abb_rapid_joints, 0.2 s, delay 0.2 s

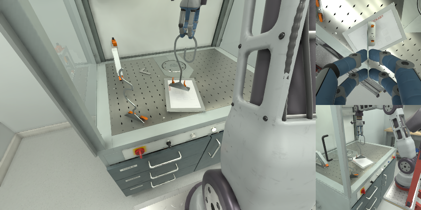R joints 14 21 77 0 82 30, 835 -140 349, 0 0 -100, 71 -70 0, 0, tips 18 -6 146, 18 7 146, -18 7 146, -18 -6 146. Torso joints 404. Camera 292 165 528, 68 -22 -70, -31 -95 0
MoveAbsJ [14.3,21.3,76.9,0.1,81.9,30.2], vmax, fine, tool0;
g_MoveTo 0.0;
Set_thumb [18.3,-6.2,145.9];
Set_index [18.4,6.9,146.0];
Set_middle [-18.4,6.7,146.0];
Set_ring [-18.4,-6.4,145.8];
Set_torso [404.0];

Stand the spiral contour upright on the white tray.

MoveAbsJ [16.8,22.7,79.5,0.1,78.0,27.7], vmax, fine, tool0;
g_MoveTo 0.1;
Set_thumb [18.3,9.9,137.6];
Set_index [18.4,-15.8,133.1];
Set_middle [-18.4,-16.7,132.8];
Set_ring [-18.4,15.5,133.2];
